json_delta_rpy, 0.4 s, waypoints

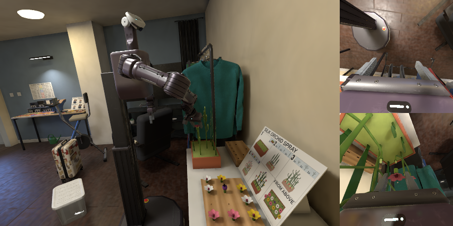R 418 29 235, 30 47 -83, -84 54 0, 47. L 46 365 210, 0 0 -100, 0 100 0, 110. Base. Camera 310 -1070 614, -7 97 -24, 99 4 -10

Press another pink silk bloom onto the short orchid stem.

{"right": {"position": {"x": 1.4, "y": 4.0, "z": -20.3}, "rotation": {"roll": 0.3, "pitch": -0.3, "yaw": 0.0}, "grip": 0.33}, "left": {"position": {"x": 0.1, "y": 0.0, "z": -0.1}, "rotation": {"roll": 0.0, "pitch": -0.1, "yaw": 0.0}}, "base": {"forward": -0.1, "left": 0.0, "turn_left": 0.0}}
